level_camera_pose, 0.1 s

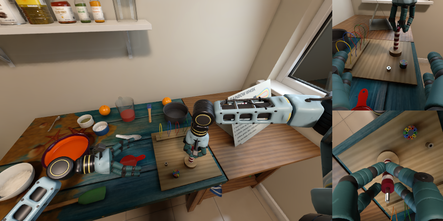R 119 481 295, 0 100 0, -96 1 29, 0, tips 19 -9 131, 19 4 130, -19 17 132, -19 -17 131. L -128 452 258, 90 26 35, 36 0 -93, 112, tips 19 66 131, 19 -66 131, -19 -66 131, -19 66 131. Base. Camera 1389, 0 65 76, 100 0 0
R530620324500600500404501529000t500500500i500500500m500500500r500500500 L468613315590526535536500407112t500500500i500500500m500500500r500500500 B500500500

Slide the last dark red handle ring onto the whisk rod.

R530621324500600500404500529000t500502499i500496499m500494498r500506498 L468613314
